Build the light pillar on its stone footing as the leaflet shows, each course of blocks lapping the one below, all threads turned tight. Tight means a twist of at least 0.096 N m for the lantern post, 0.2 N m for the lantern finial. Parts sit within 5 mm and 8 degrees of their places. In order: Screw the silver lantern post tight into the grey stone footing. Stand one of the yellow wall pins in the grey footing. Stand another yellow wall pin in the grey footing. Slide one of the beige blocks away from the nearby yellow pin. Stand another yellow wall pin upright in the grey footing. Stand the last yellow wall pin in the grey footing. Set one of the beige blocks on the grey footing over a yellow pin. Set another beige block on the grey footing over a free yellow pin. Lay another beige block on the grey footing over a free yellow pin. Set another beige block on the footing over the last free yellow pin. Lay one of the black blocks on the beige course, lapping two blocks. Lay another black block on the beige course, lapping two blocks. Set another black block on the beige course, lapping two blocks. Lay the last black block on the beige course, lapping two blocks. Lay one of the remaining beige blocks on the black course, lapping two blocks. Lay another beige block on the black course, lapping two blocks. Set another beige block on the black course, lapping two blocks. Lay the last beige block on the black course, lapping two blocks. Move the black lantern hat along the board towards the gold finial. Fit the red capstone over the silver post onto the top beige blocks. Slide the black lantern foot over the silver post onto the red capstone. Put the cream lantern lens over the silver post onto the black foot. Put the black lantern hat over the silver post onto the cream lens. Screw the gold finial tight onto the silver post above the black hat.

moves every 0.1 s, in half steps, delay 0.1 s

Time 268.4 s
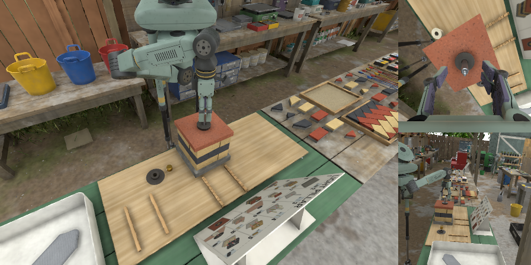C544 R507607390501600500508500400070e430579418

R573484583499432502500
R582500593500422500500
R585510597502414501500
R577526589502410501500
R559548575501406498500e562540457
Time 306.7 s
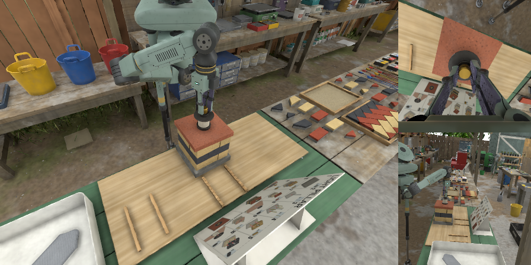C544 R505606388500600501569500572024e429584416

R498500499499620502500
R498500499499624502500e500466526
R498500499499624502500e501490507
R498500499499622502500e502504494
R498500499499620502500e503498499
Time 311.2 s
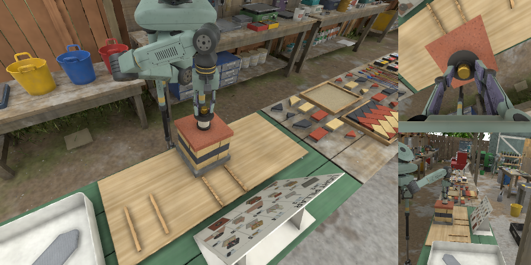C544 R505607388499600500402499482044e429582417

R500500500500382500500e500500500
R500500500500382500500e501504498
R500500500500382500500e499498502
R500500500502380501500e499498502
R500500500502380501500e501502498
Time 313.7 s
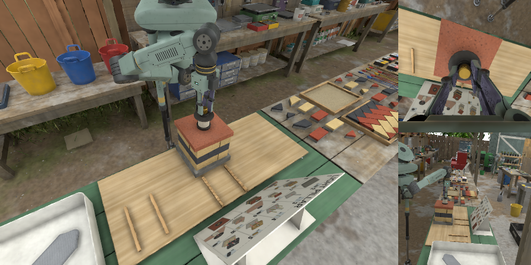C544 R505607388500600500569500573024e429584416

hold
hold
R500500500500508500500
R500500500500548500500
R500500500500592500500e492454534
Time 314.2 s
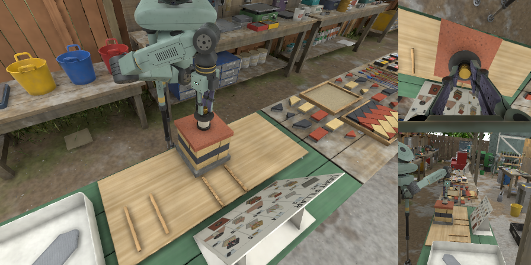C544 R505607388500600500570500571024e429584416

R500500500500614500500
R500500500499616502500e498466525
R500500500499618502500e500486511
R498500499499620502500e499490508
R498500499499620502500e500494504
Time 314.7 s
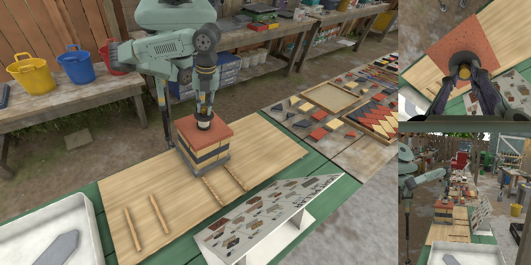C544 R505607388500600501596500473024e428574423

R500500500499620502500e502504496
R498500499499616502500e502502496
R498500499499618502500e500492504
R498500499499620502500e500494504
R498500499499620502500e502504496
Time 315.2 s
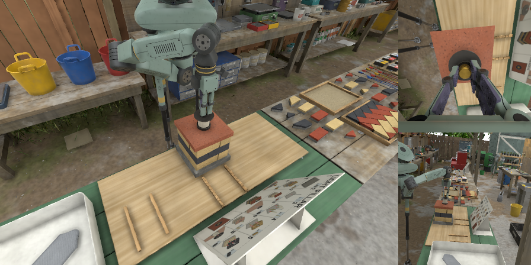C544 R506607388500600500532500405024e428574423

R498500499499620502500e502502496
R498500499499620502500e501500498
R498500499499618502500e501498503
R498500499499620502500e502500501
R498500499499618502500e501496503
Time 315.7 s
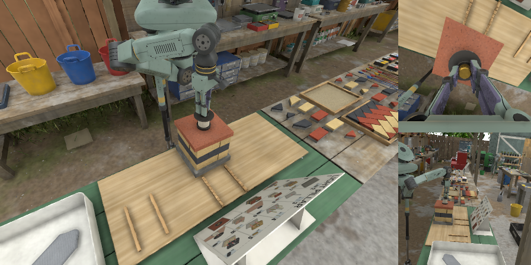C544 R506607388500600500431500428024e428574423

R497502501499618502500e500498500
R497502501499618502500e500498500
R497502501501618503500e501500498
R497502501499620502500e502498501
R499502502499620502500e502498501
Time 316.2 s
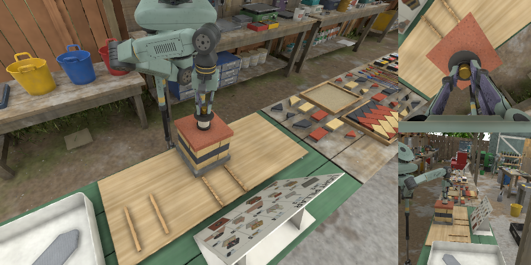C544 R505607388500600500407500537024e428574423

R499502502500620500500e502498501
R499502502500618500500e501500498
R500502500500618500500e502486512
R500502500500612500500
R500502500500574500500
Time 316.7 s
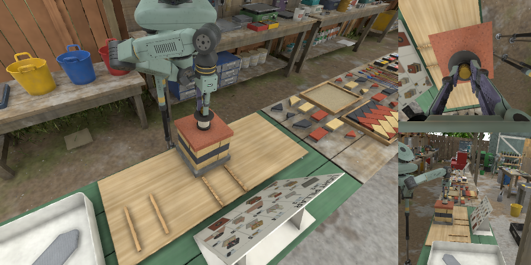C544 R505607388500600500488500599024e428571426

hold
R500502500500504500500
hold
R500502500500500500520
hold
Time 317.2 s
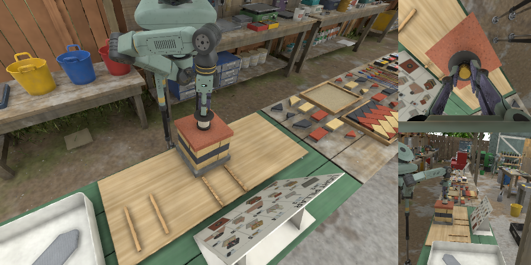C544 R505607388500600500511500599024e428569428

hold
hold
hold
hold
R500498500500490500500
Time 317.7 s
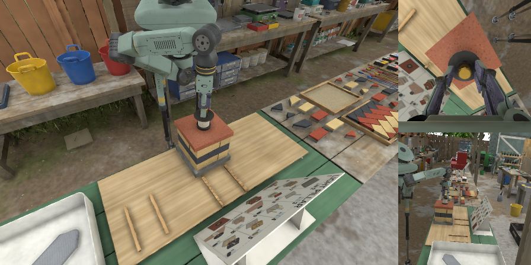C544 R505607388500600500511500599044e428569428

R500498500500450500500
R500500500500406500500e497550460
R500502500500382500500
R500502500502378501500
R500500500502378501500e508544466
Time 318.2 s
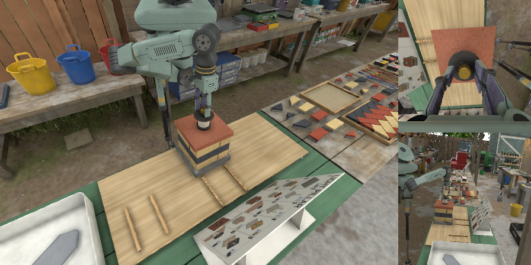C544 R505607388500600500445500584044e428577421

R500500500500378500500e506526481
R500500500500378500500e502506496
R502500501500378500500e500492504
R500500500500376500500e498494504
R500500500500376500500e501502498
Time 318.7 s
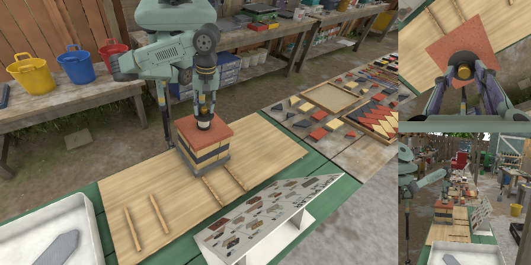C544 R505607388500600500401500487044e429583417

R500500500500380500500e501502498
R500500500502378501500e500498500
R500500500502378501500e502504496
R500500500500378500500e501502498
R500500500501378498500e498496506
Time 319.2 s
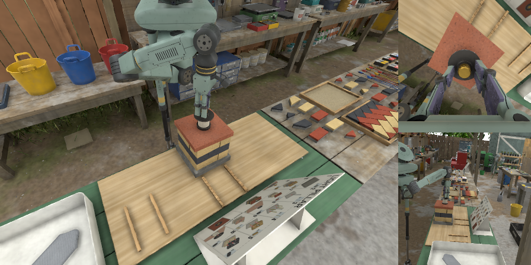C544 R505607388499600500469500405044e429583417

R500500500500380500500e498494506
R500500500500380500500e501502498
R500500500500378500500e502504496
R500500500502378501500e500500500
R500500500502380501500e501502498
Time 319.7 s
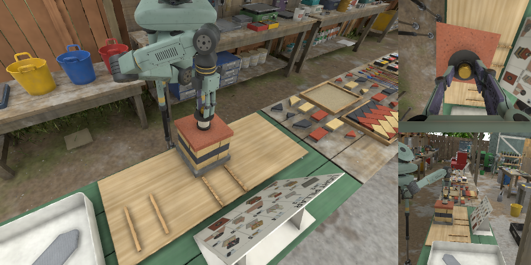C544 R505607388499600500579501439044e429583417

R500500500500378500500e500500500
R500500500500386500500e498494506
R500500500500426500500
R500500500500472500500e499496502
hold
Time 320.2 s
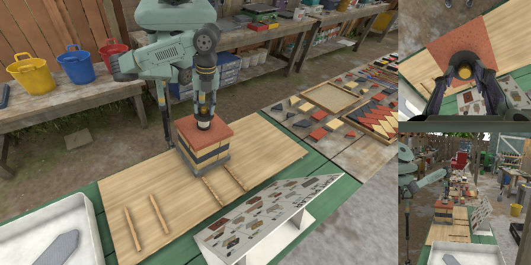C544 R505607388499600500599501510044e429583417

hold
R499500502500500500460
R500500500500500500460
R500500500500500500460
hold
hold
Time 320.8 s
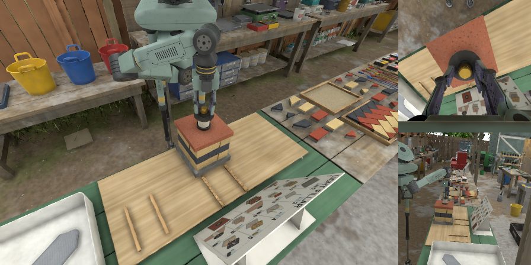C544 R505607388499600500599501511042e428582417

R500500500500500500460
hold
hold
hold
hold
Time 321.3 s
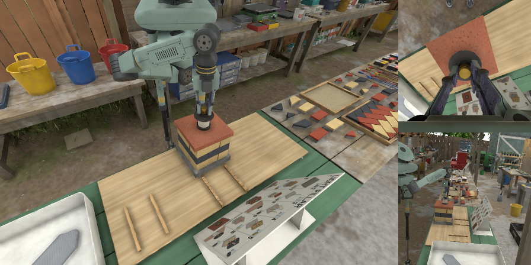C544 R505607388499600500599501511024e429582417

R500500500500508500500
R500500500501548498500
R500500500501592498500
R500500500500616500500
R500500500498620499500e495470526
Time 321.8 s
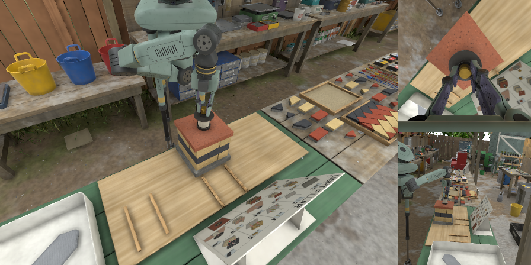C544 R505607388499600501595501467024e428578420

R500500500498622499500e497494507
R500500500498620499500e498504499
R498500499498618499500e496504498
R498500499498618499500e497498503
R498500499497620501500e497498503
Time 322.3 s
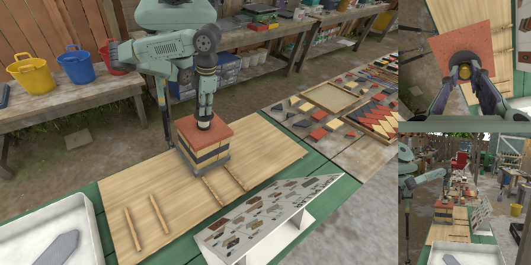C544 R505607388499600501504501400024e428574423

R498500499497620501500e499500502
R498500499497622501500e498504499
R498500499497622501500e498496504
R498500499497622503500e498496504
R498500499497620503500e500502500
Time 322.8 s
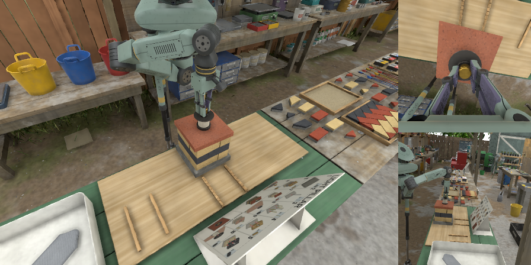C544 R506607388500600501413501450024e428574423

R498500499499622502500e500502500
R497500501500624500500e500492506
R497500501500620500500e498494504
R499500502500620500500e499504497
R499500502500622500500e499504497
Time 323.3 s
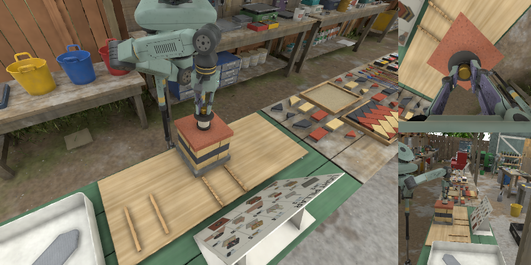C544 R505607388499600500415499553024e428574423

R499500502500624500500e500496504
R500500500500624500500e498496504
R499500502500616500500e501482513
R497500501501582503500
R500500500501546503500
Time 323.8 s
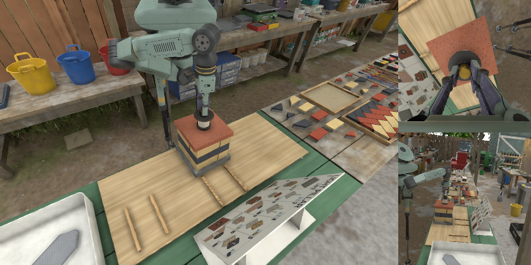C544 R505607388499600500499500600024e428571426

R500500500500522500500
R500500500499514497500
hold
hold
R500500500498504499526
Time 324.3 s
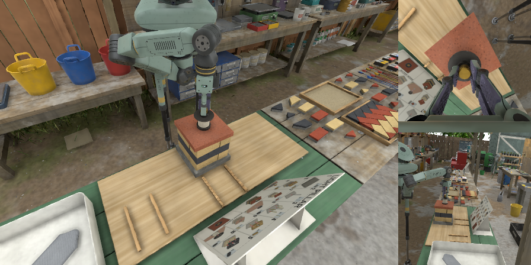C544 R505607388500600501509499600024e428570427

hold
R500500500500502500500
hold
hold
hold
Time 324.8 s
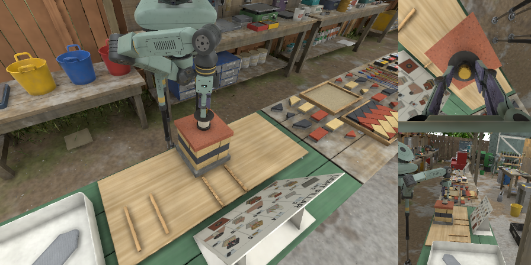C544 R505607388500600501510499599050e428569427

R496500500
R475494502
R450488505500500500530
R427486508e452516532
R416488508e448520537
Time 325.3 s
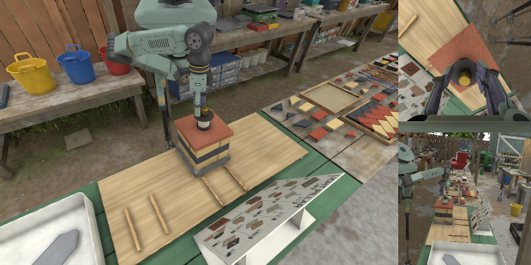C544 R498606388500600500510500599053e424570430

R399492507e439526546
R390496508e437528552
R406498506e449526544
R431500504
R466500503
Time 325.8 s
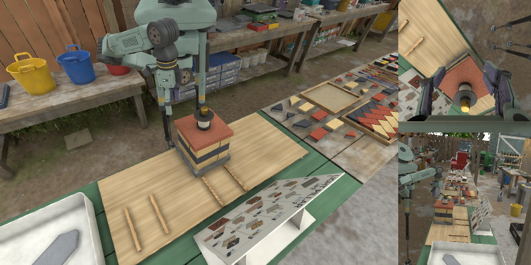C544 R472604390500600500510500599080e407578443

R488500502
hold
hold
hold
hold
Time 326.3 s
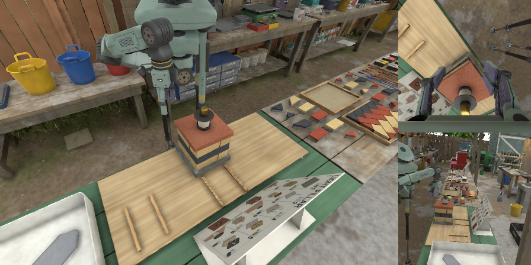C544 R470604391500600500510500599080e407578444

hold
hold
hold
hold
hold
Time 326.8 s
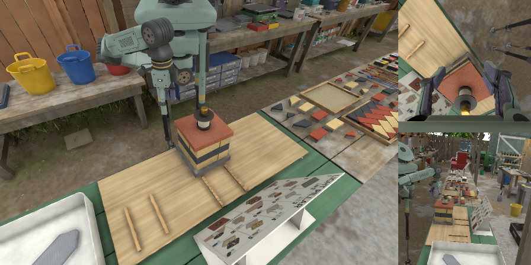C544 R471604390500600500510500599080e407578444

hold
hold
hold
hold
hold
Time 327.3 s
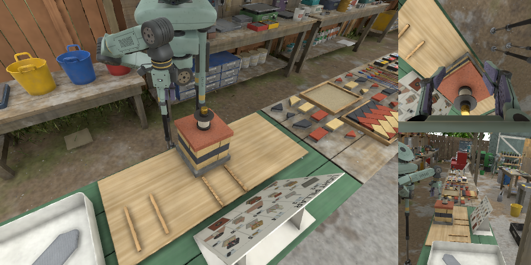C544 R471604390500600500510500599080e407578444

done
